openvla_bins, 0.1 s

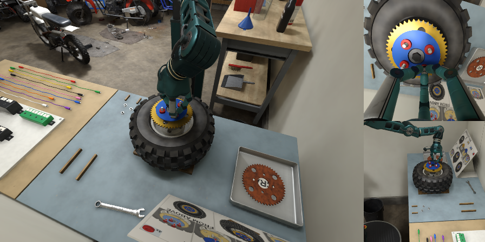R -21 -34 543, -1 63 77, 79 48 -38, 7, tips 0 -12 152, 10 6 152, -11 6 151. Base. Camera 615, 1 -64 -77

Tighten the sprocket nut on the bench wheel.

128 128 128 128 128 128 10 128 128 128 128 128 128 128 128 128 128 128 128
